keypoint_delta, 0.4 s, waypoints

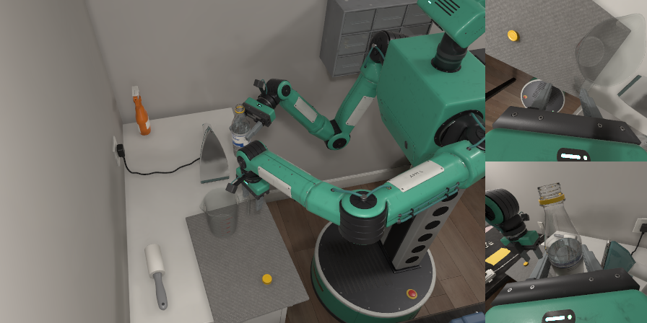R -19 939 983, -63 27 -73, -76 2 65, 59. L 17 1060 793, 0 100 0, -60 0 80, 57. Camera 1237, -1 74 67, 100 1 0

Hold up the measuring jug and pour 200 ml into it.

R500499501496500503505500495 L490493541521499511477499488
